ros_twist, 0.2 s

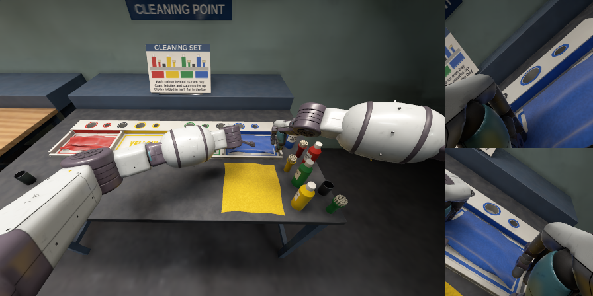R 717 -246 124, 1 0 -100, 100 -1 1, 24, tips 21 36 153, 30 80 154, 6 80 154. L 833 -28 30, 25 14 -96, -97 4 -24, 0, tips 30 -54 100, 26 -60 154, 8 -54 93. Base. Head 0 46. Camera 202 0 633, 70 0 -72, 0 -100 0

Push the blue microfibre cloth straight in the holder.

right_twist: {linear: {x: 0.000, y: 0.000, z: 0.000}, angular: {x: 0.00, y: 0.00, z: 0.00}}
right_gripper: {position: 0.024}
right_thumb: {thumb_x: 0.000, thumb_y: 0.000, thumb_z: 0.000}
right_index: {index_x: 0.000, index_y: 0.000, index_z: 0.000}
right_middle: {middle_x: 0.000, middle_y: 0.000, middle_z: 0.000}
left_twist: {linear: {x: 0.000, y: 0.000, z: -0.006}, angular: {x: 0.00, y: 0.00, z: 0.00}}
left_gripper: {position: 0.000}
left_thumb: {thumb_x: 0.000, thumb_y: 0.000, thumb_z: 0.000}
left_index: {index_x: 0.000, index_y: 0.000, index_z: 0.000}
left_middle: {middle_x: 0.000, middle_y: 0.000, middle_z: 0.000}
cmd_vel: {linear: {x: 0.000, y: 0.000}, angular: {z: 0.00}}
head: {pan: 0.00, tilt: 0.00}
